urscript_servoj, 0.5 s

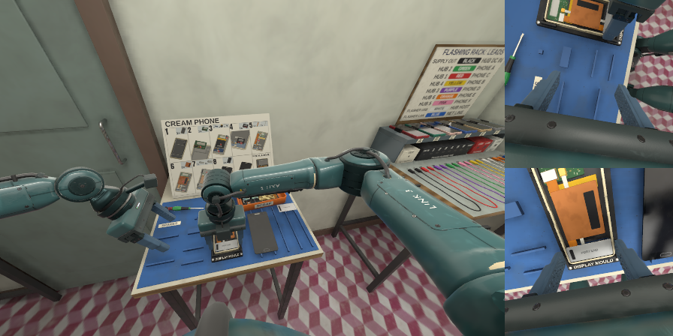R joints 83 14 -95 99 -98 84 -96, 395 11 32, 0 1 -100, 3 -100 -1, 72. L joints 102 59 -112 114 111 -54 -44, 416 158 90, 1 -49 -87, -100 -3 0, 80. Torso joints 387. Base. Camera 116 -16 480, 80 -14 -58, -18 -98 0
servoj([1.4510, 0.2498, -1.6606, 1.7340, -1.7067, 1.4646, -1.6721]) # right
rq_move(89) # right
servoj([1.7731, 1.0261, -1.9475, 1.9849, 1.9414, -0.9389, -0.7607]) # left
rq_move(70) # left
set_torso([0.387])
set_base([0.000, 0.000, 0.0000])

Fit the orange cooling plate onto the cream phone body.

servoj([1.4560, 0.2436, -1.6595, 1.7294, -1.7002, 1.4747, -1.6716]) # right
rq_move(175) # right
